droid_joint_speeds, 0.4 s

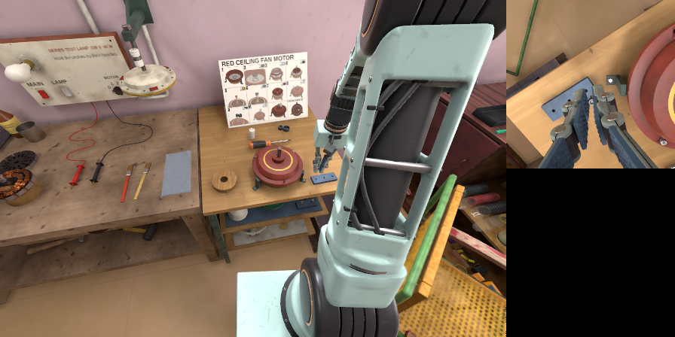R joints 4 23 -14 116 8 42 -14, 440 -118 112, -1 -1 -100, 14 99 -1, 8. Torso joints 419. Base. Camera -4 132 670, 62 -2 -78, -4 -100 0

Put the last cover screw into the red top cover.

[-0.33, -0.30, 0.16, 0.28, -0.14, 0.00, 0.12, 1.00, 0.000, 0.000, 0.000, 0.000]
